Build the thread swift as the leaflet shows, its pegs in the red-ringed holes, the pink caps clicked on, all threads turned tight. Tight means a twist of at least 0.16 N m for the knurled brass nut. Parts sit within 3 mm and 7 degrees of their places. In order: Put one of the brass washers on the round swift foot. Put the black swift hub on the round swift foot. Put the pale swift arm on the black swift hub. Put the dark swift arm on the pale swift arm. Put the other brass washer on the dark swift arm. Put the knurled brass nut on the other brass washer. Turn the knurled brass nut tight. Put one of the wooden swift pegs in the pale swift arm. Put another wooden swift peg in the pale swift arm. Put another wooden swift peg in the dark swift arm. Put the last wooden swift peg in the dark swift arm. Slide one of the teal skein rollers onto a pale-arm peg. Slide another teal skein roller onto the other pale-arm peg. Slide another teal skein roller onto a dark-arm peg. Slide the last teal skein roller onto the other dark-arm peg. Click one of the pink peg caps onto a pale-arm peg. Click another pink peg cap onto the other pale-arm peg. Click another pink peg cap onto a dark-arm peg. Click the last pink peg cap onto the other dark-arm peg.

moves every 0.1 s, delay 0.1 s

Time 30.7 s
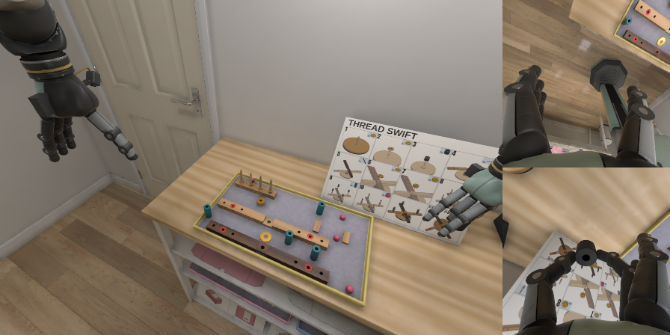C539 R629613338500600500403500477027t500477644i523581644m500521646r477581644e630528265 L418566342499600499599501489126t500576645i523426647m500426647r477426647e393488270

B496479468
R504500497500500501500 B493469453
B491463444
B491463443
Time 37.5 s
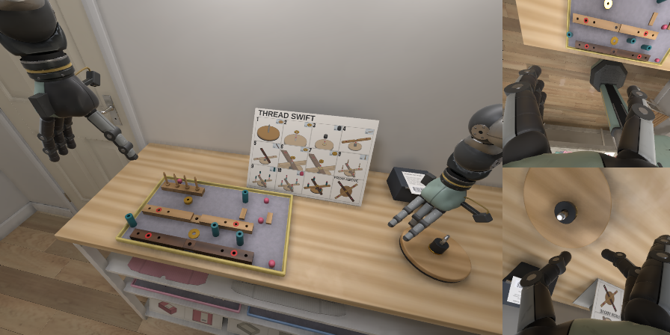C539 R615628348499600501410499456047t500467645i523599632m500532646r477601630e625535276 L418566342499600499599501489126t500576645i523426647m500426647r477426647e393488270

R447501511500480500500e477493524
R446501511500480500500
R446502511500480500500i500501499r500503497
R451502510500481500500r500503497
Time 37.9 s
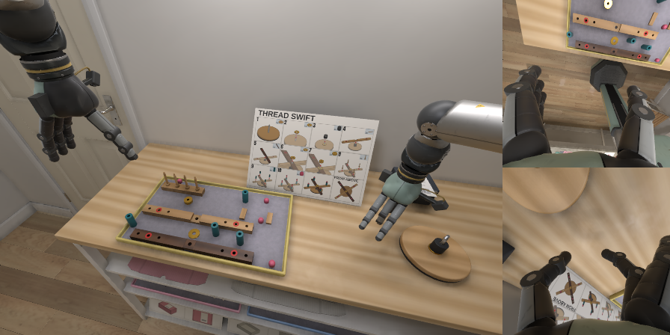C539 R592629354499600500428499431047t500467645i523603629m500532646r477600631e616532285 L418566342499600499599501489126t500576645i523426647m500426647r477426647e393488270

R458501508500484500500
R467501506501487500500
R477500504501491500500
R486499501500495500500
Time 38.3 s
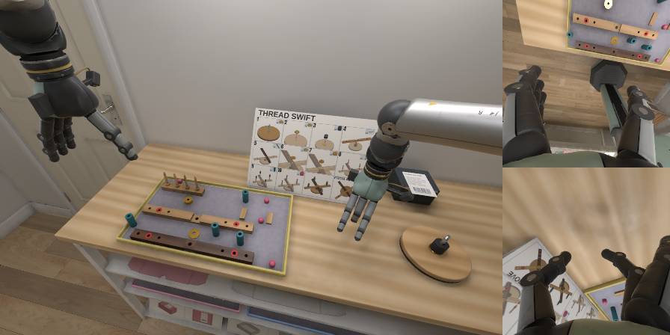C539 R575630357500600500445500416047t500467645i523603629m500532646r477600631e607532293 L418566342499600499599500489126t500576645i523426647m500426647r477426647e394488270

R494499500500498501500
hold
hold
R501499499500500500500
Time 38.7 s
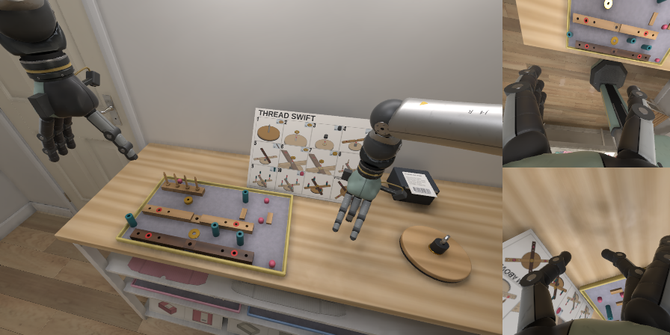C539 R572630358499600500448500415047t500467645i523603629m500532646r477600631e604532295 L418566342499600499599500489126t500576645i523426647m500426647r477426647e394488270

hold
Rt500493502i500496503m500506502r500499500
R500500498t500480504i500487509m500518503r500490507
Rt500465502i500479514m500533502r500480512
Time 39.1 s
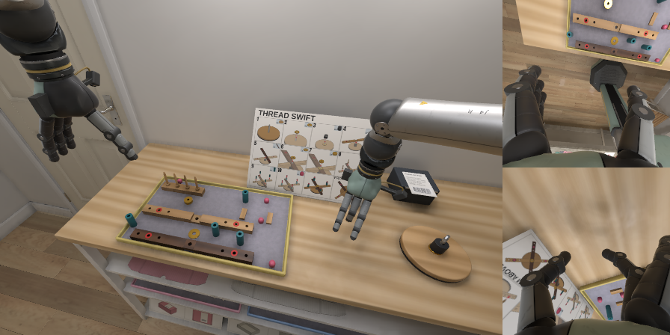C539 R572630358499600500448499415052t500465645i523600631m500534647r477598633e604532295 L418566342499600499599500489126t500576645i523426647m500426647r477426647e394488270

R500499499t500466500i500476514m500535499r500483510
Rt500471497m500523498r500488506
Rt500484497m500514497r500491503
Rt500492497r500494502
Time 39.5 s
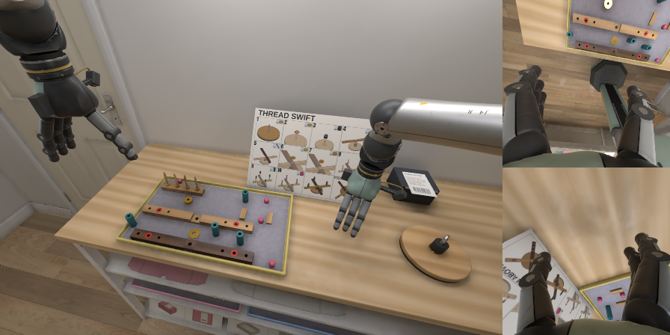C539 R572630358499600500448499415122t500429647i523577645m500569648r477579645e604532295 L418566342499600499599500489126t500576645i523426647m500426647r477426647e393488270

Ri500498501
hold
B499507508
B498521522
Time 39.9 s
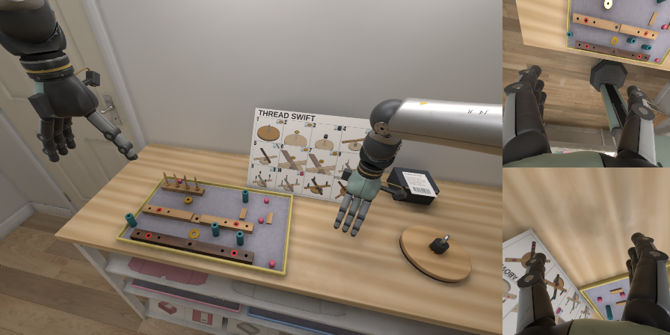C539 R572630358499600500448499415126t500425645i523574647m500574647r477574646e604532295 L418566342499600499599501489126t500576645i523426647m500426647r477426647e394488270

B496535536
B494546547
B493553555
B493557559
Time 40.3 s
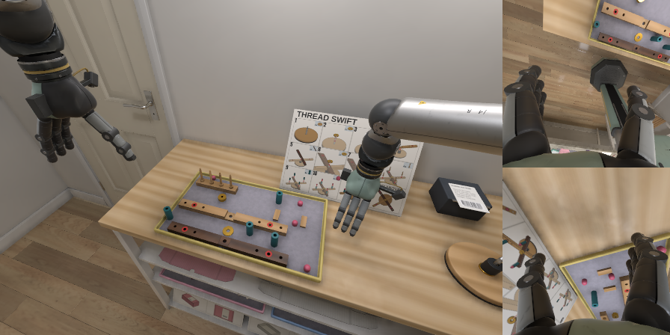C539 R571630358499600500448499415126t500424645i523574647m500574647r477574646e607532292 L417566342499600499599501489126t500576645i523426647m500426647r477426647e396488271

B492556560
B493551554
B494542545
B496532534
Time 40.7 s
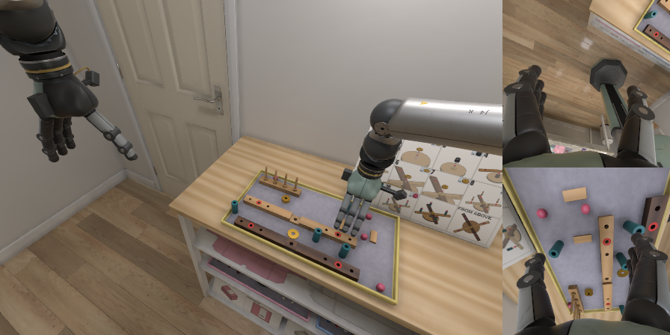C539 R572629357500600500448500415126t500424645i523574647m500574647r477574646e610532293 L418566342500600499599500489126t500576645i523426647m500426647r477426647e398488271

B498518520
hold
hold
hold
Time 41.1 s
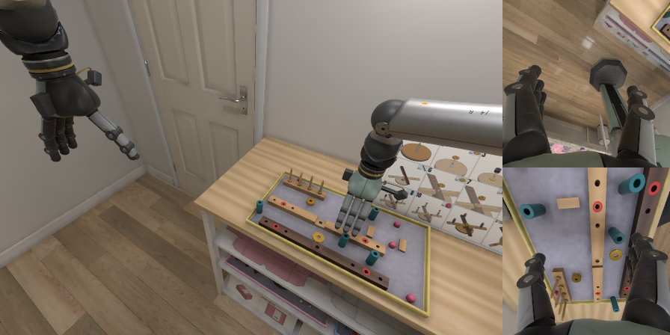C539 R573630358500600500448500415126t500424645i523574647m500574647r477574646e606532295 L419566342500600499599500489126t500576645i523426647m500426647r477426647e395488270

hold
hold
hold
hold
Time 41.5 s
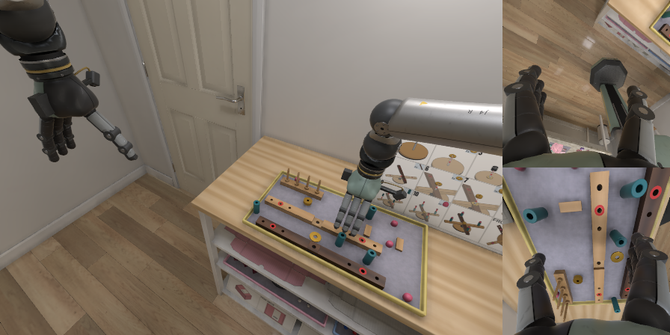C539 R572630358499600500448499415126t500424645i523574647m500574647r477574646e604532295 L418566342499600499599500489126t500576645i523426647m500426647r477426647e394488270

hold
hold
R489502503t500504500i500497500m500497500r500496500
R475505507t500507500i500493500m500494500r500493500
